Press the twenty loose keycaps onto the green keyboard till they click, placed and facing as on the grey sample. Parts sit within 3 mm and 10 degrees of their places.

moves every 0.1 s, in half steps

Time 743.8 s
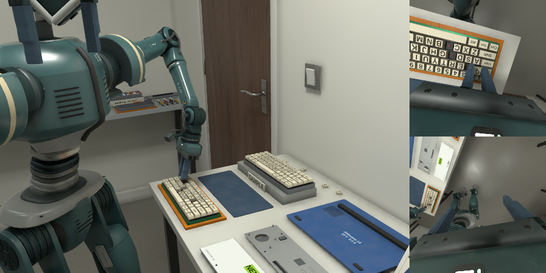C519 R450517392499600500459500409110e385488367 L472641556475596490464500593016e463530603

hold
hold
L500504500
L500510500
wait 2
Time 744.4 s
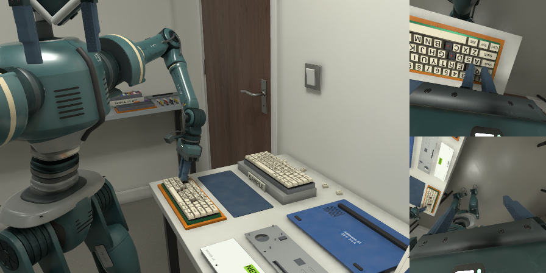C519 R450517392499600500459500409110e385488367 L472642556475596490464500593016e464531603

hold
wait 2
L500500500500500500510
L500500500500500500504
L500498500
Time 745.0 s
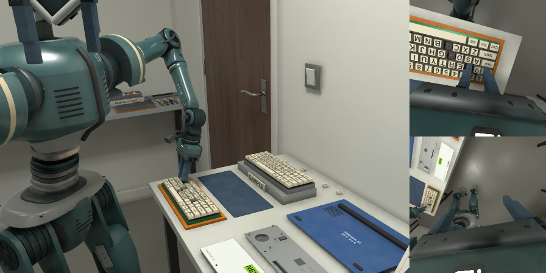C519 R450517392499600500459500409110e385488367 L472642556475596490464500593026e464531603

L500494500
L502494500504500493500
L503500503509500477500
L503504503513500468500
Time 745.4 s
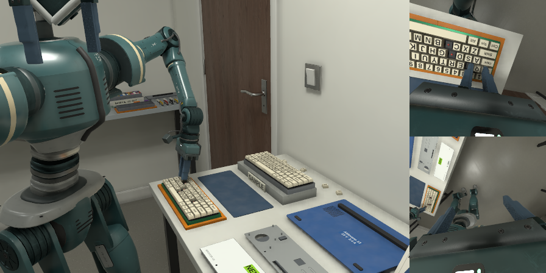C519 R450517392499600500459500409110e385488367 L473642557482598493464500593020e463529603

L503504503514500466500
L504502501510500474500
L502500498505500487500
hold
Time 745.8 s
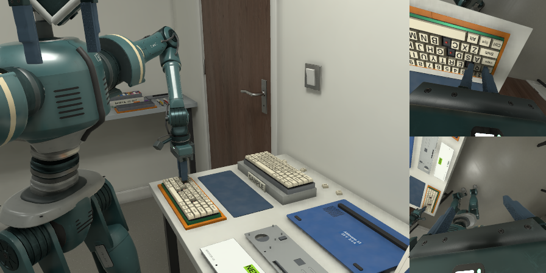C519 R450517392499600500459500409110e385488367 L473642557501600501464500593020e463529603

hold
hold
L502500502500500500486
hold
L500500500
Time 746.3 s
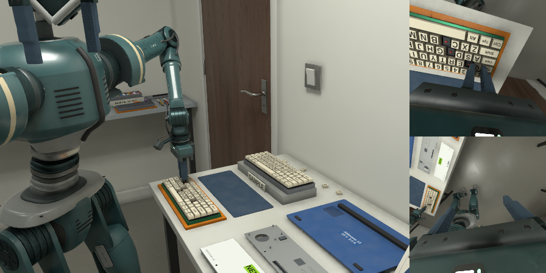C519 R450517392499600500459500409110e385488367 L474642557501600501464500593009e463529603

hold
hold
hold
L500502500
L500506500
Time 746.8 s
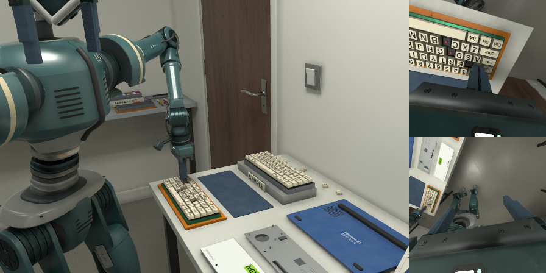C519 R450517392499600500459500409110e385488367 L473642557501600501464500593003e463530603

L500510500
L500512500
L500516500
L500522500
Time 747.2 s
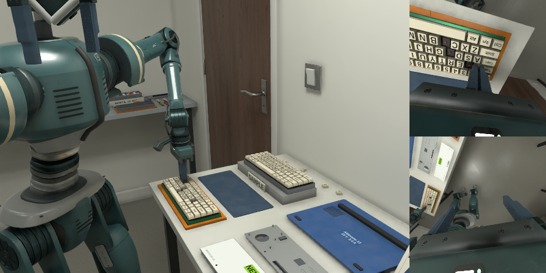C519 R450517391499600500459500409110e385488367 L473643557501600501464500593003e463530603

L500524500
hold
L500514500
L500500500
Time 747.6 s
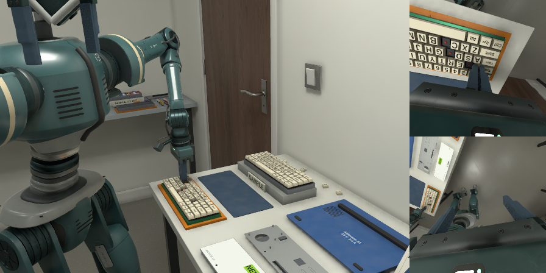C519 R450517391499600500459500409110e385489367 L473643557500600501464499593003e463531603

L500494500
L500494500
hold
L500498500
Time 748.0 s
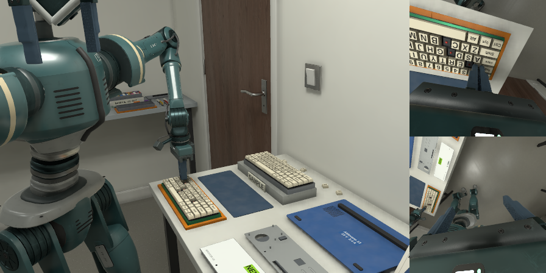C519 R450517392499600500459500409110e385488367 L473642557501600501464500593003e463530603

hold
L507492504500508498525
L522478511501522496500
L545460520501542496500
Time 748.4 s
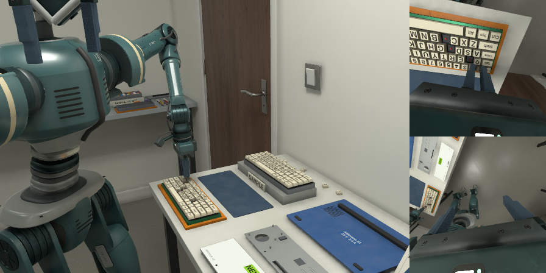C519 R450517392499600500459500409110e385488367 L476640558502600501472500596012e462527603

L569442532504568493500
L585440540506586491500
L595458542508594492500
L599476545510596490500e513476487
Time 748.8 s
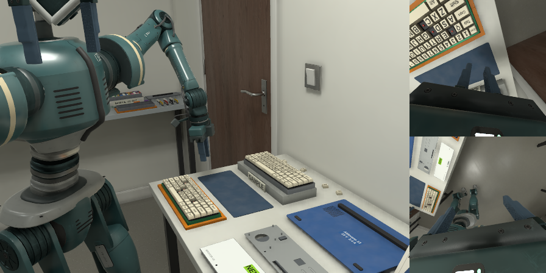C519 R450517392499600500459500409110e385488367 L496628567510599503539494592028e459515601

L599490545512598490500
L599498545516598491500
L599500545518598492500
L598500547520598492500
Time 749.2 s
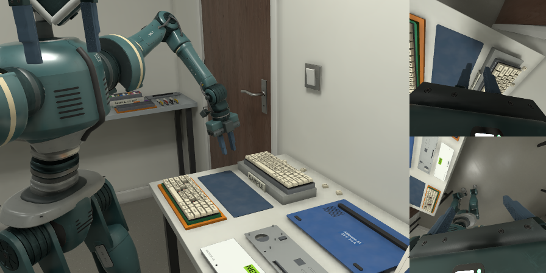C519 R450517392499600500459500409110e385488367 L518627577519598505589481541028e464517600

L597500544522598493500
L597500544525598491500
L597502544526596492500
L595502544528594494500
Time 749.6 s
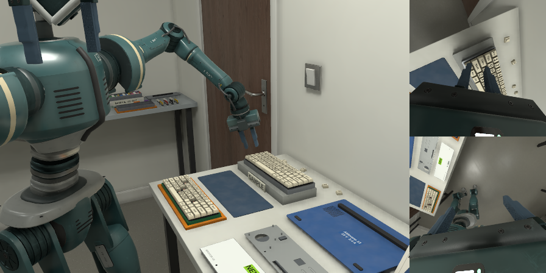C519 R450517392499600500459500409110e385488367 L539627588528596506591476468028e467526600

L593506541530590494500
L591518541532588495500
L589532541532586495500
L586546538532580495500
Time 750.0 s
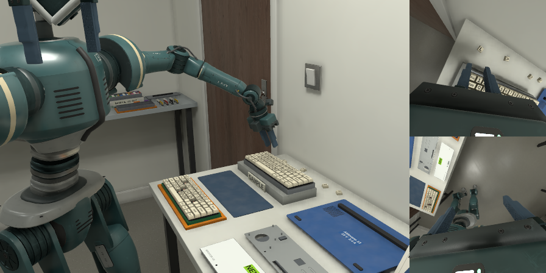C519 R450517392499600500459500409110e385488367 L559632597535593508552488415028e471546599

L577560532532572495500
L557560521526554496500
L534550512515532497500
L515534505509516498500
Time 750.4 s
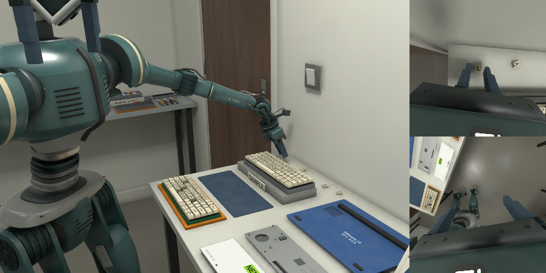C519 R450517392499600500459500409110e385488367 L569644602539591509520501402028e478565590

L506518501
L502506500
hold
hold
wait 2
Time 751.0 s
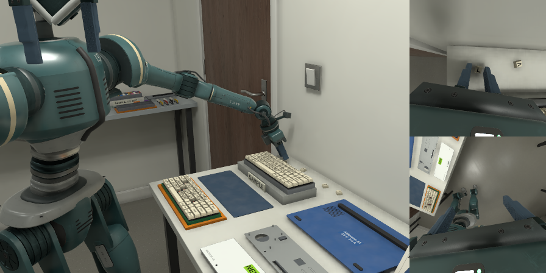C519 R450517392499600500459500409110e385488367 L569645602540591510519502402028e479567589

L500496498497490505500
L500494498493478511500
L501500496495468515500
L500506498494464517500
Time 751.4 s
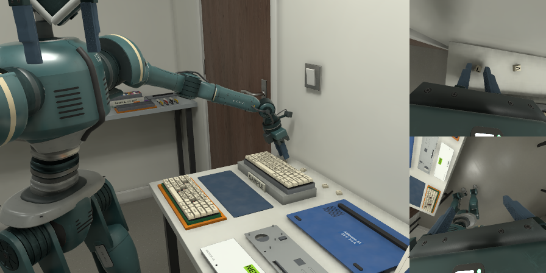C519 R450517392499600500459500409110e385488367 L569645602534593511530501405028e482568586

L500506498495474511500
L500504498499486506500
hold
hold
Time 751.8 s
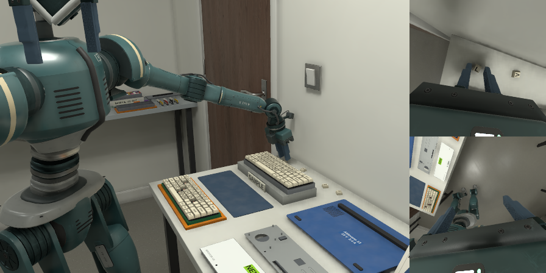C519 R450517392499600500459500409110e385488367 L570646602525596514546501411028e486569581

L500500500
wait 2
L500510500500502500500
L500520500
L500518498500502500500
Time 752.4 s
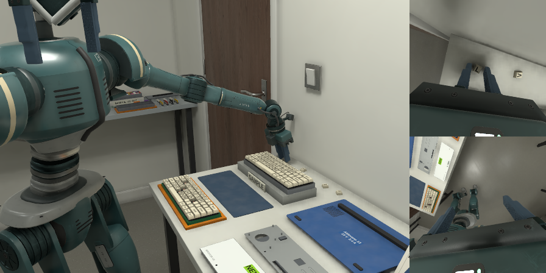C519 R450517392499600500459500409110e385488367 L569648602525596513545501411028e487570580

L500512500
hold
hold
hold
L500500500500500500482
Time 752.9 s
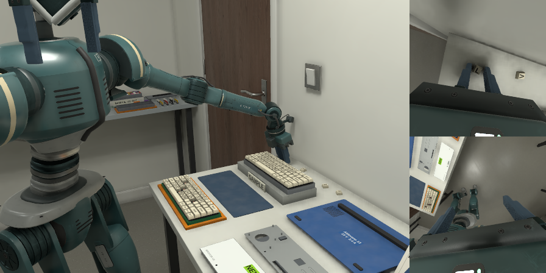C519 R450517392499600500459500409110e385488367 L569650602525596513544501410028e487571579

hold
hold
hold
hold
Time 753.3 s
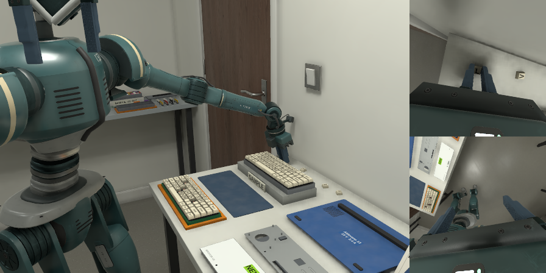C519 R450517392499600500459500409110e385488367 L569650602525596513544501410016e487571579

hold
L500500500500500500493
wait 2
L500486500
L498466500
L488440491
L473422475
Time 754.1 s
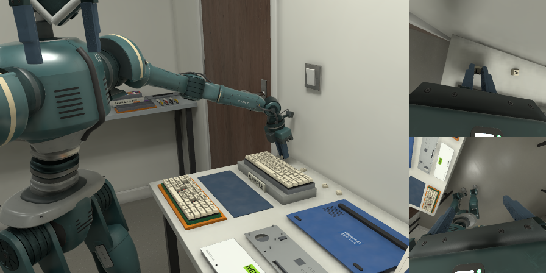C519 R450517392499600500459500409110e385488367 L569642601525596514544501410016e484567585

L452426456
L435438442500502502500
L426450430
L412470419498502502500
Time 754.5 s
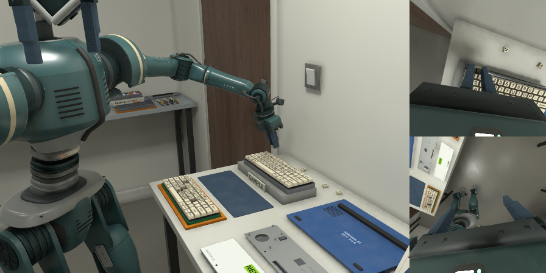C519 R450517392499600500459500409110e385488367 L556628588526596514543501410016e474550597

L401486410
L398496405500502502500
L400498406500504502500
L400500406
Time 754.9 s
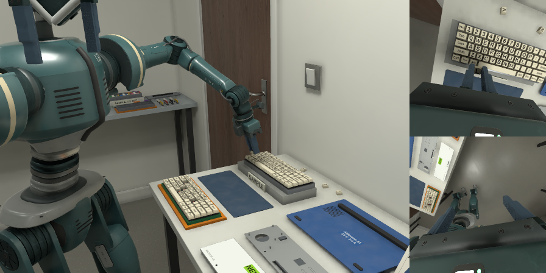C519 R450517392499600500459500409110e385488367 L535626568526596513541501409016e469536601

L402502406498502500500
L400502406498504500500
L402504406
L402512406500502502500
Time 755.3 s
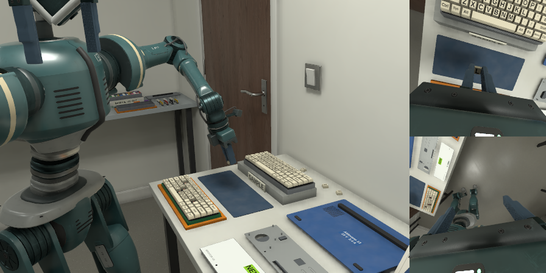C519 R450517392499600500459500409110e385488367 L513626546526596511539500408016e470539600

L404526407500504500500
L406544409500504500500
L409556414
L424552428500502500500
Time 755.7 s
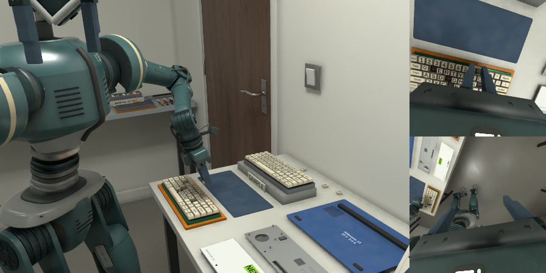C519 R450517392499600500459500409110e385488367 L495633529526596510537500407016e472567594

L444540446500504500500
L470524471
L487512487
hold
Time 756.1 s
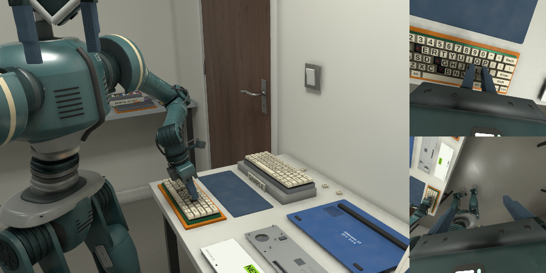C519 R450517392499600500459500409110e385488367 L485641519527596510536500407016e470580587

hold
hold
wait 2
L500504500
L500510500
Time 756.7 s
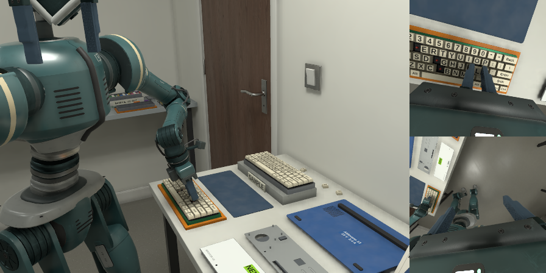C519 R450517392499600500459500409110e385488367 L484641519527596510536500407016e470580587

hold
hold
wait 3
L502500500500500500510
L502500500500500500504
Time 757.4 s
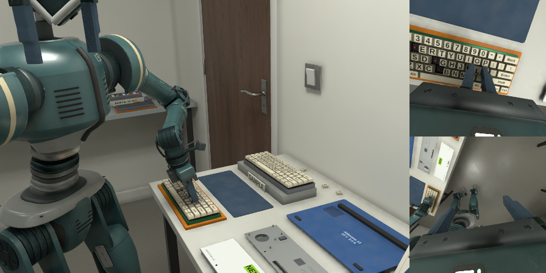C519 R450517392499600500459500409110e385488367 L484642519527596510536500407016e469580587

hold
hold
hold
hold
hold
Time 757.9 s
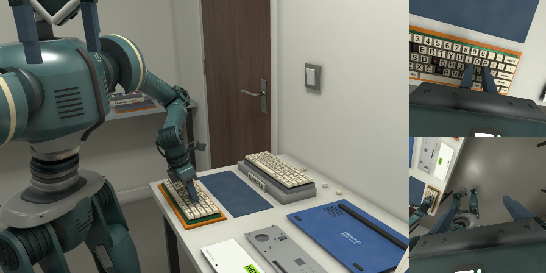C519 R450517392499600500459500409110e385488367 L485642519527596510536500407020e470580587

hold
L498498500
L498494500
L498496500496500507500
L498500500491500523500
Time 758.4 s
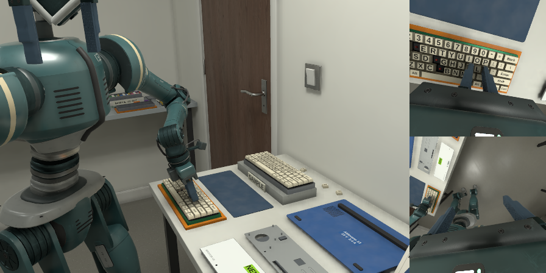C519 R450517392499600500459500409110e385488367 L484642519522597508536499407020e470579588

L498502500489500532500
L498502498488500534500
L498500498490500526500
hold
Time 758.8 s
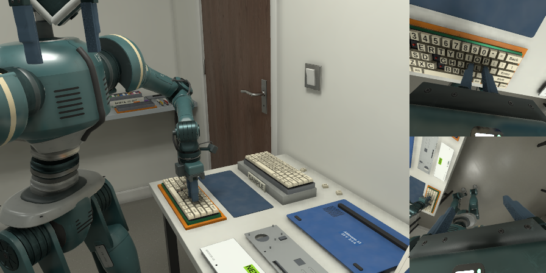C519 R450517392499600500459500409110e385488367 L484642518501600500536500407020e472573590

hold
hold
L500500500500500500486
hold
hold
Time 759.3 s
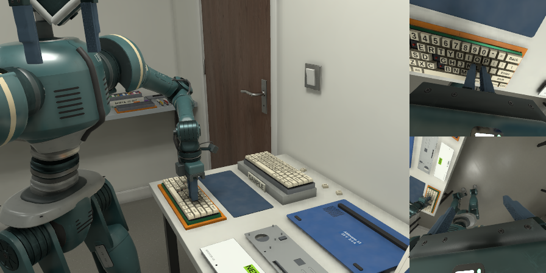C519 R450517392499600500459500409110e385488367 L484642518501600500536500407006e472572591

hold
L500502500
L500504500
L498508500
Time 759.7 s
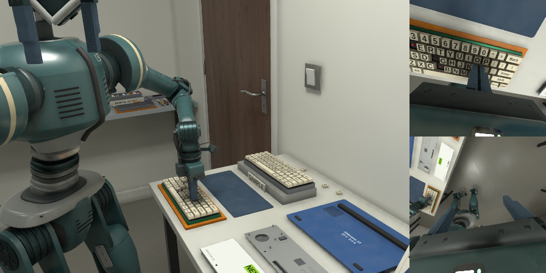C519 R450517392499600500459500409110e385488367 L484643518501600500536500407003e472572591

L498512500
L500512500
L500518500
L500522502
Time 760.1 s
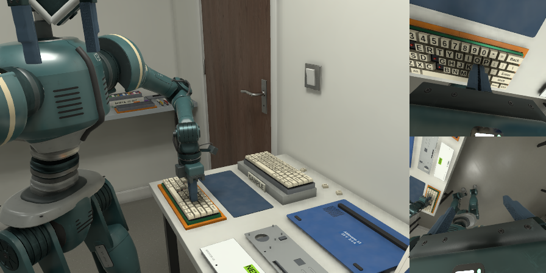C519 R450517392499600500459500409110e385488367 L484643518502600500536499407002e472573590

hold
L500520502
L500506502
L500494502
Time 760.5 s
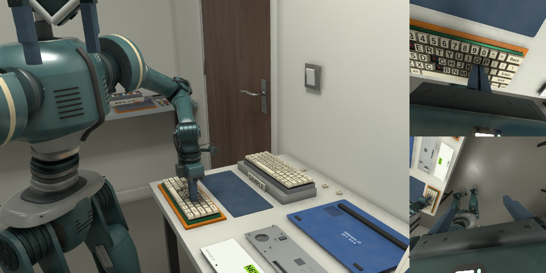C519 R450517392499600500459500409110e385489367 L484643518501600500536499407003e472573591

L500492502
hold
hold
hold
L504484499500500500525
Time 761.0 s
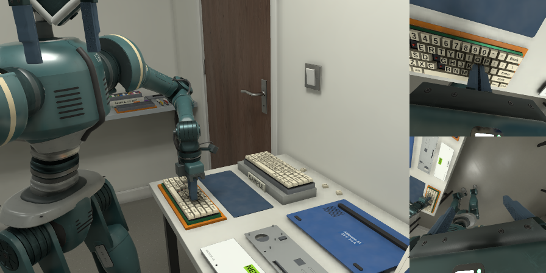C519 R450517392499600500459500409110e385488367 L484642518501600500536500407003e472572591

L512466501
L545446510499502494500
L582434520500506490500
L609446525501510488500
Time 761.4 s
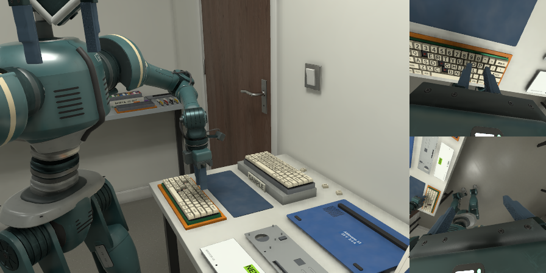C519 R450517392499600500459500409110e385488367 L491633520504600500535498406028e474565593

L625470528502510484500
L631488529504510482500
L633496530504510482500
L633500530502510482500
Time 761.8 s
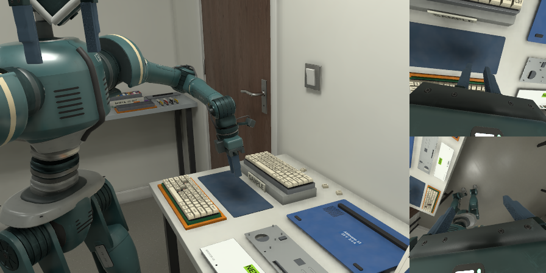C519 R450517392499600500459500409110e385488367 L522627527517598502526497404028e477562592

L633502530502510482500
L633502528504510482500
L633502528504510482500
L633502528506510483500
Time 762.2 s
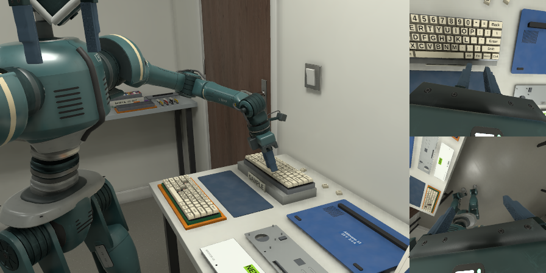C519 R450517392499600500459500409110e385488367 L547627533528596502520497402028e482567586

L633506528506510481500
L633522528504510480500
L629538527506510483500
L612554523505508485500
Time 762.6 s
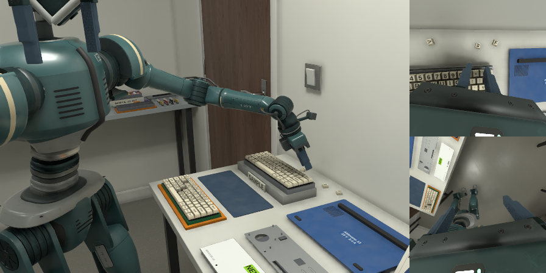C519 R450517392499600500459500409110e385488367 L576630541540592503512498401028e491572573

L588562518505506487500
L555558510505504489500
L528548504
L510532500
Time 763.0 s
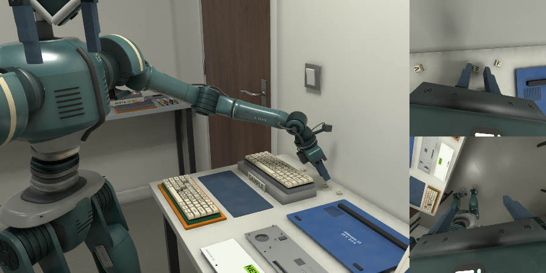C519 R450517392499600500459500409110e385488367 L593642545547588505508501400028e497576560

L502516498
hold
hold
L500502498
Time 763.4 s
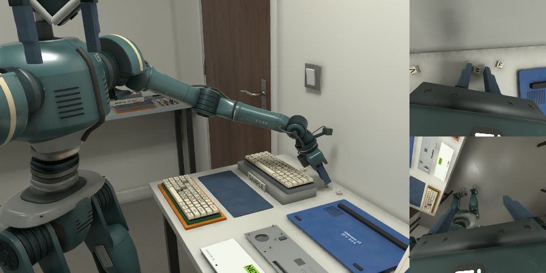C519 R450517392499600500459500409110e385488367 L593645545547588505508501400028e497577559

hold
hold
hold
L500514500
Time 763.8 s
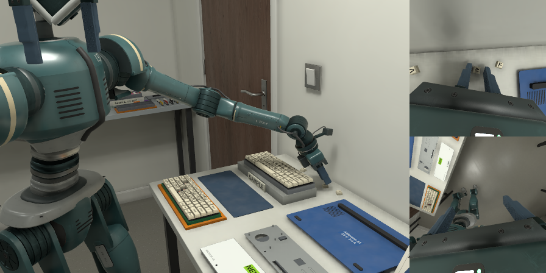C519 R450517392499600500459500409110e385488367 L593645544547588505508501400028e497577558

L500524498
L500522498
L500514500
L500508500
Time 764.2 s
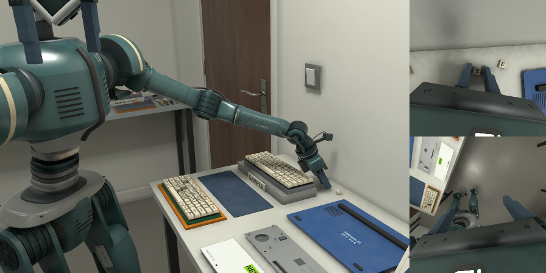C519 R450517392499600500459500409110e385488367 L593650544547588505508501400028e498578556

hold
hold
L500500500500500500482
hold
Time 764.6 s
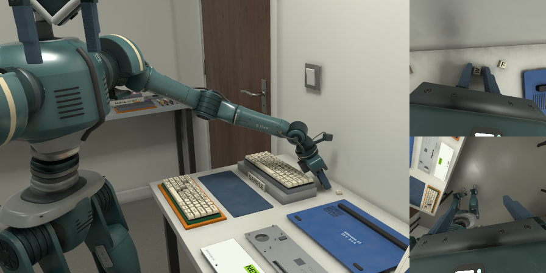C519 R450517392499600500459500409110e385488367 L594650544547588505508501400027e498578555

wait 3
L500500500500500500492
hold
hold
L500484500
L498466500500502500500
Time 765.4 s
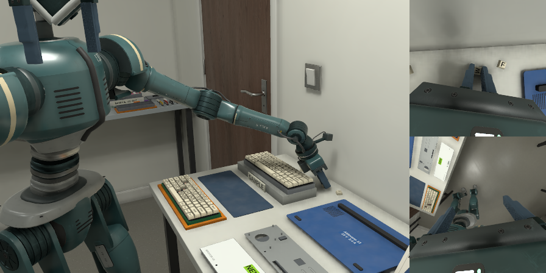C519 R450517392499600500459500409110e385488367 L593649544547588505508501400016e498578556

L481442502500506502500
L460424503501512504500
L428420509501522506500
L399428510500530508500
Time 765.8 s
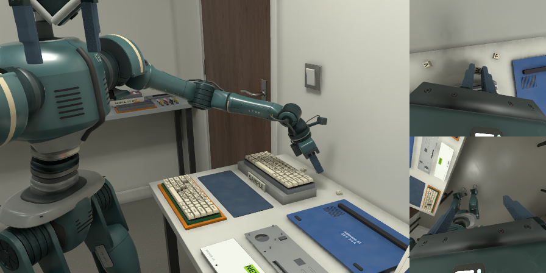C519 R450517392499600500459500409110e385488367 L585633545546589501498502400016e492572573

L379448510502536509500
L369470509502542509500
L362486510500544508500
L362496510498542508500
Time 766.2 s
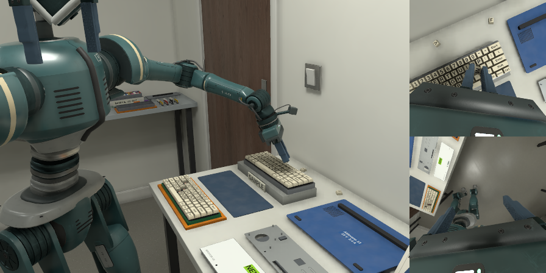C519 R450517392499600500459500409110e385488367 L557625547540591490469503405016e477555594

L362500510499542506500
L362500510497544503500
L362500510497544503500
L364502511496544501500
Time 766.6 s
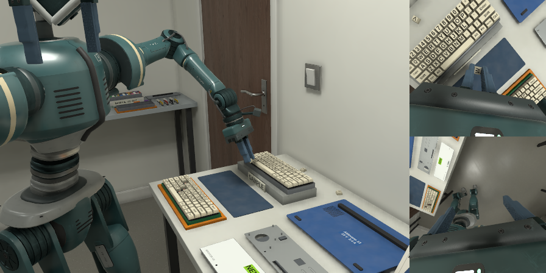C519 R450517392499600500459500409110e385488367 L527625548532592478440501420016e467529601

L364508511494544499500
L366516511495542497500e487428485
L377528509497538497500e487470495
L392540506494534499500
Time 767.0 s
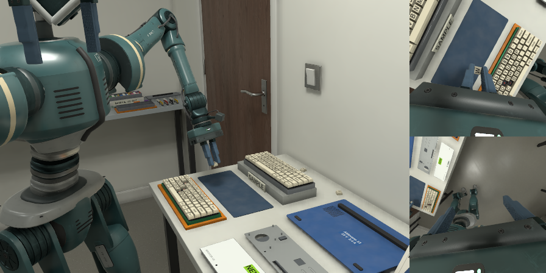C519 R450517391499600500459500409110e385489367 L498629550524591466418500442016e462515600

L405544505495530497500
L411546505495528497500
L420544502497526497500
L442532503498516500500
